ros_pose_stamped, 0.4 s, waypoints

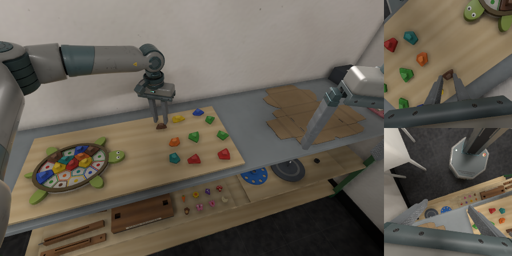R 439 -242 263, 0 0 -100, 0 100 0, 128. L 658 253 55, 0 0 -100, 4 100 0, 32. Base. Camera 136 16 566, 69 14 -71, 20 -98 0
right_pose: {position: {x: 0.4392, y: -0.2424, z: 0.2627}, orientation: {x: 0.000, y: -1.000, z: 0.001, w: 0.001}}
right_gripper: {position: 0.1280}
left_pose: {position: {x: 0.6584, y: 0.2533, z: 0.0549}, orientation: {x: 0.021, y: 1.000, z: -0.001, w: 0.001}}
left_gripper: {position: 0.0316}
base: {forward: 0.0000, left: 0.0000, turn_left: 0.000}

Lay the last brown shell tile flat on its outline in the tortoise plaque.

right_pose: {position: {x: 0.4395, y: -0.2427, z: 0.2623}, orientation: {x: 0.000, y: -1.000, z: 0.000, w: 0.001}}
left_pose: {position: {x: 0.6581, y: 0.2546, z: 0.0418}, orientation: {x: 0.022, y: 1.000, z: -0.001, w: 0.001}}
